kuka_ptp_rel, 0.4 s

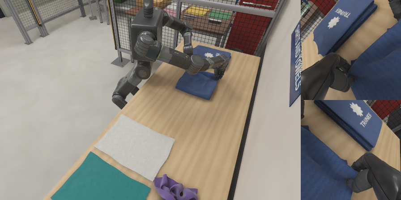R joints 69 -2 -86 44 84 -57 -32, 529 77 818, -6 -21 -97, 26 94 -22, 5, tips 15 31 124, 21 52 126, 2 51 127, -13 47 122, -27 49 109. L joints 56 36 -91 120 41 -107 146, 324 149 820, -10 -18 -98, -47 -86 21, 4, tips 16 -39 122, 18 -61 125, 3 -55 125, -13 -53 122, -28 -55 109. Torso joints 343. Base. Camera 224 -1159 1761, -13 68 -72, 98 18 0

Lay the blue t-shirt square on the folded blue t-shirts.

R: GRIP(0.2)
R: SET_thumb({thumb_x 0.5, thumb_y 1.8, thumb_z 0.6})
R: SET_index({index_x 0.3, index_y -1.5, index_z 0.6})
R: SET_middle({middle_x -0.3, middle_y -1.3, middle_z -0.2})
L: GRIP(0.0)
L: SET_thumb({thumb_x -0.5, thumb_y -2.0, thumb_z -0.9})
L: SET_index({index_x -0.4, index_y 1.5, index_z -0.7})
L: SET_middle({middle_x -0.3, middle_y 2.2, middle_z -0.8})
L: SET_ring({ring_x -0.1, ring_y 1.1, ring_z 0.2})
L: SET_little({little_x -0.1, little_y 2.0, little_z 0.0})
